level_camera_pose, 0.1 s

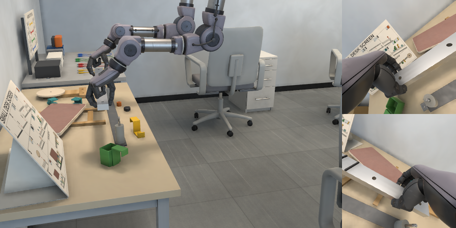R -350 409 1721, 3 99 -15, -98 -1 -20, 35, tips 15 22 124, 23 71 125, 5 71 125, -12 42 57, -28 40 52. L -253 407 1258, -1 100 0, 98 1 21, 35, tips 15 -21 124, 23 -70 125, 5 -71 125, -12 -42 56, -28 -40 51. Base. Camera 1336, 0 34 94, 100 1 0
R413602680503599485402499480035t500500500i500500500m500500500r500500500l500500500 L437602565499600500598501521035t500500500i500500500m500500500r500500500l500500500 B500500500

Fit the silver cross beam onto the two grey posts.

R417602685504599485402500478020t502521494i499489497m500489496r500499501l500499501 L444602569500600500598500522020t502478495i499511497m500511497
